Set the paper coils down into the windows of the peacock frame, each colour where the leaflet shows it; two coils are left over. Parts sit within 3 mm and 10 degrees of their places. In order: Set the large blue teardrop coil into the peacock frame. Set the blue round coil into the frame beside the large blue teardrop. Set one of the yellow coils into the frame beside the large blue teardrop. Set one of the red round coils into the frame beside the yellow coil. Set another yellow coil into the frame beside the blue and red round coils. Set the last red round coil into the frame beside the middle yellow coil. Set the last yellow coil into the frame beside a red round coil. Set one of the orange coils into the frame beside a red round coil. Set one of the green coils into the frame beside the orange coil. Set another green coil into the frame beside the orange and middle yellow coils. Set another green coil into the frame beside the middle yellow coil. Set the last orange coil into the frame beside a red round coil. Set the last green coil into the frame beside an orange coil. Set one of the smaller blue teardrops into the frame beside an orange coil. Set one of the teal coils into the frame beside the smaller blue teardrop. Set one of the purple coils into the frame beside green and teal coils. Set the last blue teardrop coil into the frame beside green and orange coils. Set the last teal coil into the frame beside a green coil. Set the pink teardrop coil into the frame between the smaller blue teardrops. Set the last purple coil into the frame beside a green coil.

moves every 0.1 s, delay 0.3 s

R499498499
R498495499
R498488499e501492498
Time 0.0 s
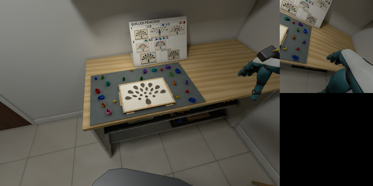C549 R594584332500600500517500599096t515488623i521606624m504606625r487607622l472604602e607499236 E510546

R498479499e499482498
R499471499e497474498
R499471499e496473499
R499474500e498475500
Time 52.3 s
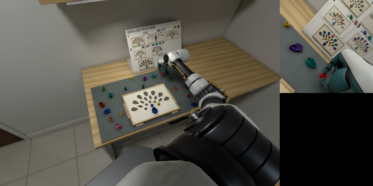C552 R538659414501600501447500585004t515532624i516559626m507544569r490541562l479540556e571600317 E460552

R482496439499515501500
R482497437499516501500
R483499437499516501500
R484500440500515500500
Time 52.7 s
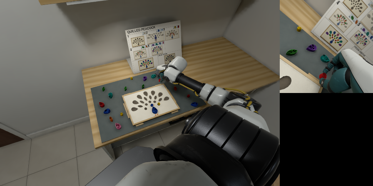C552 R533657394501600501463500593004t515532624i516559626m507544569r490541562l479540556e588595306 E460552

R487502449500513500500
R490503461499511500500
R493509475499507500500
R494514484499505500500
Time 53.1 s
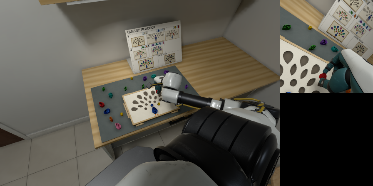C552 R527657370500600501482499598004t515532624i516559626m507544569r490541562l479540556e593597294 E460552

R496516492
R498512498
R499507500
hold
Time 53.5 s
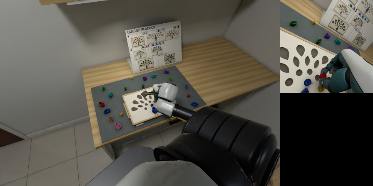C552 R525662363500600500490500599004t515532624i516559626m507544569r490541562l479540556e587609283 E460552

hold
hold
hold
hold
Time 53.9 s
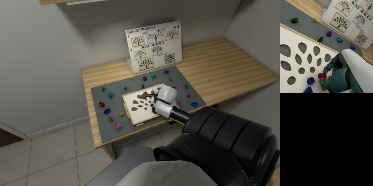C552 R525664363500600500489500599004t515532624i516559626m507544569r490541562l479540556e586611282 E460552

R498499501
R498499502
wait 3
R499500500
R498501500
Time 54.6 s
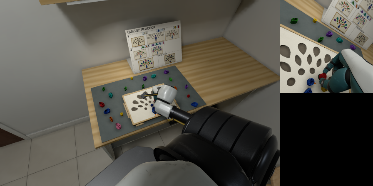C552 R525664364500600500489500599004t515532624i516559626m507544569r490541562l479540556e585611282 E460552

R498502500
R498501500
R499502500
R499503500
R499504500
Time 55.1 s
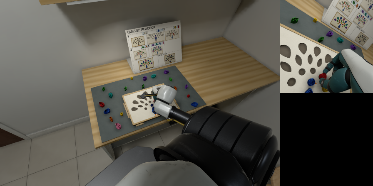C552 R525665364500600500489500599004t515532624i516559626m507544569r490541562l479540556e584612282 E460552

R499503500
hold
hold
Rt501503499i501497499l500500499
